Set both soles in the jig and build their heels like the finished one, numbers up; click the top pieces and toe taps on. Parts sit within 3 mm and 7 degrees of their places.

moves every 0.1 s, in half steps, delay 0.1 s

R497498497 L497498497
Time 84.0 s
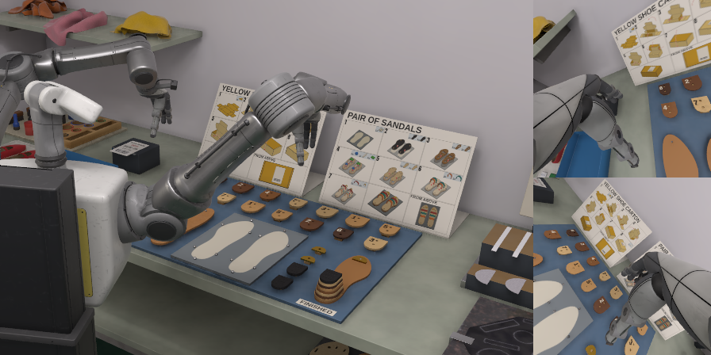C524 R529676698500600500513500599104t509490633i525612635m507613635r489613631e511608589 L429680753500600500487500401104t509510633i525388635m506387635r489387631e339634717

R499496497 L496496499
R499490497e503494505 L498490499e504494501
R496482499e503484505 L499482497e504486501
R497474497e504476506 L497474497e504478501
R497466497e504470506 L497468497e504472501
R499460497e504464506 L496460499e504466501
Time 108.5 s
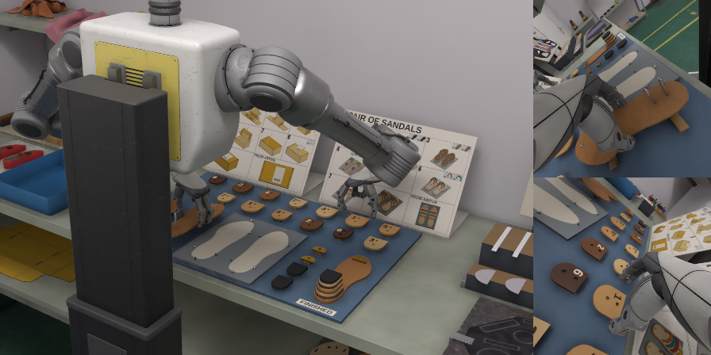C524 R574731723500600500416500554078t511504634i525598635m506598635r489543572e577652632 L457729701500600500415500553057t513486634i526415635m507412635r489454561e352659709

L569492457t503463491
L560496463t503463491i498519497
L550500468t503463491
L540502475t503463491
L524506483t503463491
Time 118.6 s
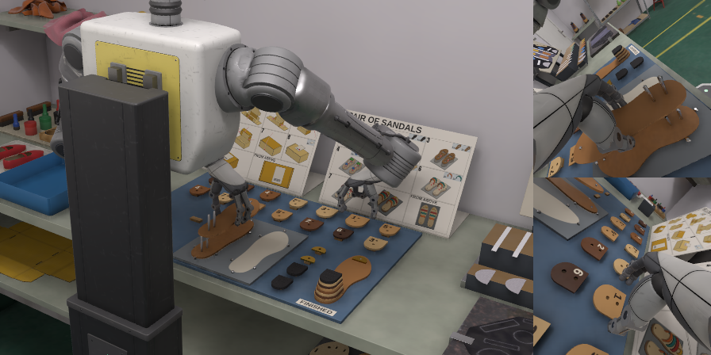C524 R574731723500600500416500554078t511504634i525598635m506598635r489543572e577652632 L485719685500600500415500553058t512487634i526415636m507411635r489453560e379675708

L572520452t502463491
L551534466t502463491
L528542479t501463491
L509538490t501463491
L501528496t501463491
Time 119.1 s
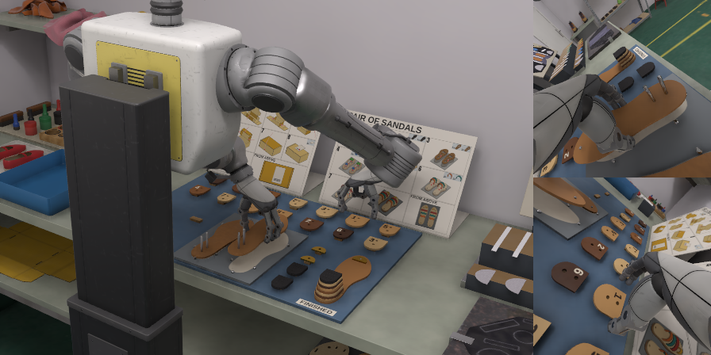C524 R574731723500600500416500554078t511504634i525598635m506598635r489543572e577652632 L502726674499600500415500553058t512487634i526415636m507411635r489453560e397683702

L498514499t501463491
Lt501463491
Lt501463491
Lt501463491
Lt501463491
Lt501463491
Lt501463491
L496498501t501463491i499519496
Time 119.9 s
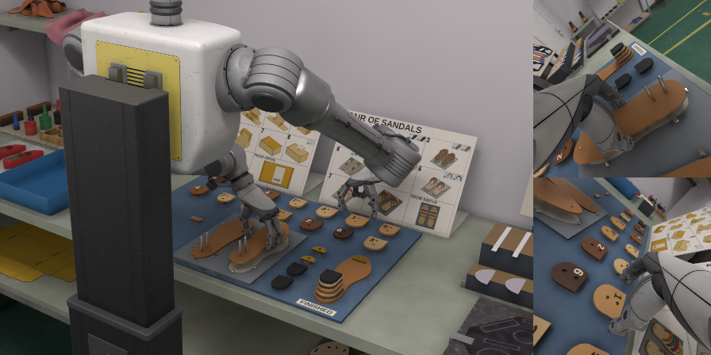C524 R574731723500600500416500554078t511504634i525598635m506598635r489543572e577652632 L503730674500600500415500553058t512487634i526415636m507411635r489453560e397684700

Lt501463491
Lt501463491
Lt501463491
Lt501463491
L498502499t501463491
L499508497t501463491
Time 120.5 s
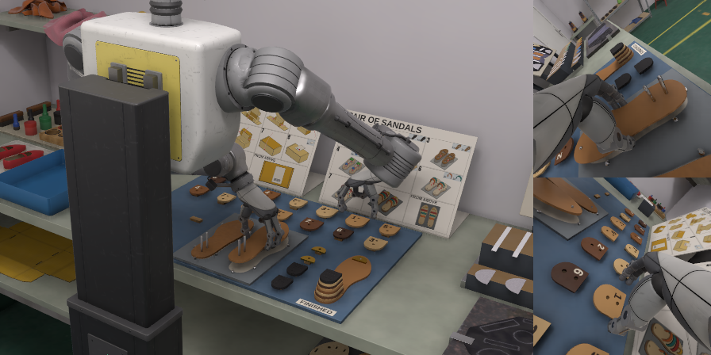C524 R574731723500600500416500554078t511504634i525598635m506598635r489543572e577652632 L502730674500600500415500553058t512487634i526415635m507411635r489453560e396683700

L499514497t501463491i498518497
L499516497500498500500t501463491
L497514497t501463491
L497508497t501463491
L499504497t500463491
